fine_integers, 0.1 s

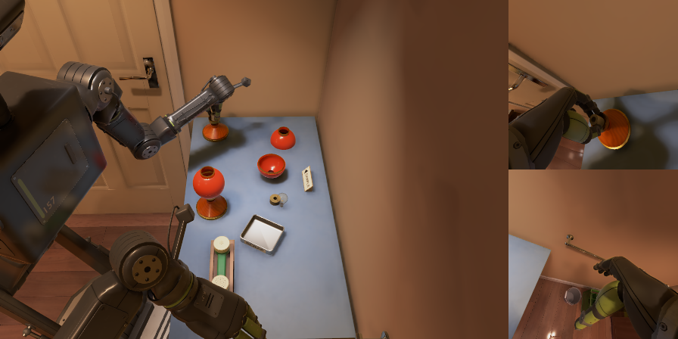R 499 -155 388, 0 0 -100, 100 0 0, 96, tips 15 -12 123, 21 106 124, 4 106 125, -13 107 122, -28 104 102. L 158 653 96, -1 1 -100, 75 -67 -2, 19, tips 15 -30 125, 24 -64 125, 7 -64 126, -10 -40 66, -22 -39 59. Base. Camera 609 -373 1054, -18 63 -75, 96 29 1
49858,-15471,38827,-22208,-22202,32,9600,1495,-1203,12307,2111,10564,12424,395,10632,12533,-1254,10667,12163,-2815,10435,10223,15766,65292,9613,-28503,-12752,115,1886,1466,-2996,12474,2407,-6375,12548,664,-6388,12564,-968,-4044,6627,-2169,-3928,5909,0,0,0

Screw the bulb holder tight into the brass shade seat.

49845,-15454,38814,-22205,-22209,39,9600,1492,-1201,12307,2112,10562,12425,393,10631,12533,-1256,10666,12164,-2816,10434,10224,15770,65327,9575,-29885,-9338,119,43,1455,-3224,12465,2407,-5875,12548,664,-5788,12564,-967,-4044,6634,-2152,-3930,5921,0,8,3
